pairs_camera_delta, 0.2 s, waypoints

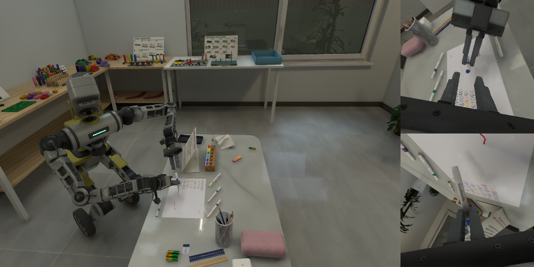R -126 266 1239, 67 13 73, -71 39 58, 10. L -137 185 1279, 22 91 -35, -71 39 58, 28. Base. Camera 919, -4 -87 -49

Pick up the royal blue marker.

R: position x=+0 y=+0 z=+0 rotation rx=-0.1 ry=-0.1 rz=+0.1 grip=-10 | L: position x=+2 y=+10 z=-4 | base forward=+0 left=+0 turn_left=+0.0
